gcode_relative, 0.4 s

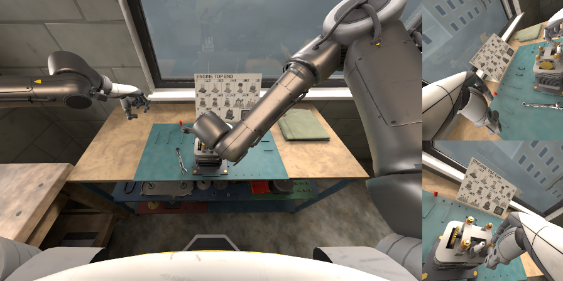R 493 -28 211, 3 -1 -100, 91 -42 3, 1, tips 18 38 122, 19 64 124, 7 47 75, -11 43 67. L 581 289 296, 0 0 -100, -81 58 0, 13, tips 16 -30 123, 18 -72 124, 7 -47 80, -11 -44 71. Base. Head 0 50. Camera 133 5 669, 64 0 -77, 0 -100 0

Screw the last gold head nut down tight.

T1 G91 G1 X0.7 Y-0.4 Z0.1 A0.3 B0.0 C39.7 S3.1
T1 M100 (thumb) 0.0 -0.9 0.1
T1 M100 (index) -0.2 2.3 -0.2
T1 M100 (middle) 0.0 0.0 2.1
T1 M100 (ring) 0.0 0.0 2.0
T2 G91 G1 X-0.2 Y-1.2 Z0.4 A0.0 B0.0 C0.0 S12.9
M100 (base) 0.0 0.1 0.0
